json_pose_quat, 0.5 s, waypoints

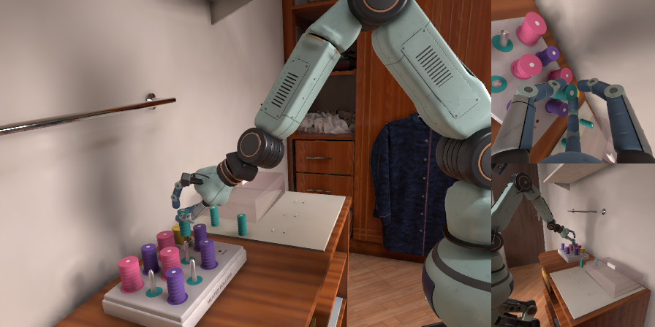R 564 195 181, 80 8 -60, 39 -83 40, 23, tips 0 -21 146, 14 8 144, -18 11 146. Base. Camera 104 786 486, 42 -87 -27, -91 -42 -7
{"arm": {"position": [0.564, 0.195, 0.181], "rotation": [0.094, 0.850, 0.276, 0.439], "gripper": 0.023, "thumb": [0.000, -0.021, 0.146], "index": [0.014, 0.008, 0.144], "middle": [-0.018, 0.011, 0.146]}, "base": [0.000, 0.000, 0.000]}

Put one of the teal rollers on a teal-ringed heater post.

{"arm": {"position": [0.568, 0.195, 0.161], "rotation": [0.092, 0.848, 0.279, 0.441], "gripper": 0.008, "thumb": [0.000, -0.017, 0.145], "middle": [-0.015, 0.006, 0.144]}}
